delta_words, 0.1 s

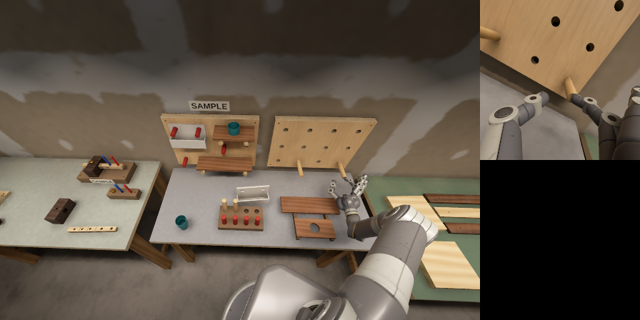R 583 905 592, 5 -2 100, 87 -49 -5, 41, tips 0 -33 176, 30 125 157, 0 31 178, -30 124 157. Base. Head 28 50. Camera 1044, 0 77 64, 100 0 0

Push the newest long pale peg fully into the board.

R left 1 down 1 away 17 tipaway 0 open 1t500500500i500499500m500500500r500500500 B500500499
